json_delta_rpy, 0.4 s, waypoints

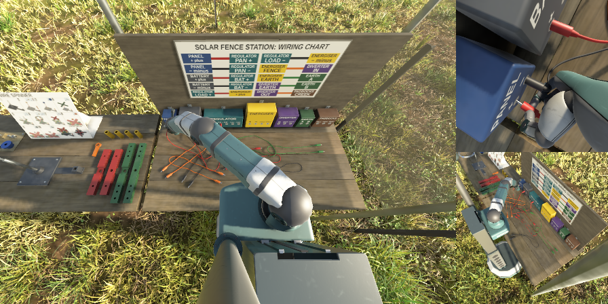R 581 574 67, 39 83 -41, 6 -47 -88, 1, tips 18 35 106, 18 57 109, 6 46 62. Base. Head 0 64. Camera 1 174 899, 44 0 -90, 0 -100 0

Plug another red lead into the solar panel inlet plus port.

{"arm": {"position": {"x": 3.8, "y": -1.9, "z": 2.0}, "rotation": {"roll": 0.5, "pitch": -0.2, "yaw": 0.1}, "grip": 0.00, "thumb": {"thumb_x": 2.7, "thumb_y": 23.9, "thumb_z": -16.2}, "index": {"index_x": 5.7, "index_y": -23.0, "index_z": -17.7}, "middle": {"middle_x": 0.0, "middle_y": 0.0, "middle_z": 0.1}}, "base": {"forward": 0.1, "left": 0.0, "turn_left": 0.0}}
